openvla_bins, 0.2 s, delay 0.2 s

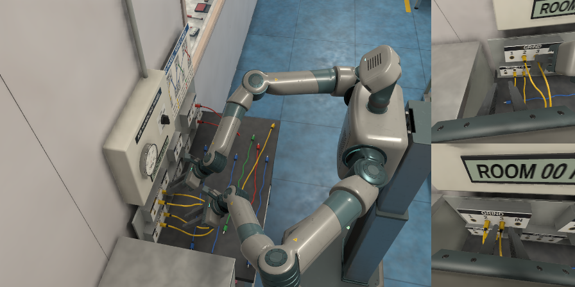R -180 182 1579, -69 45 57, 21 -63 75, 30. L -104 292 1456, -67 42 61, 12 -75 65, 30. Base. Camera 1515, -4 -66 -75

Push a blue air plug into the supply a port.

131 100 152 131 149 148 59 121 132 127 126 109 105 61 128 128 128
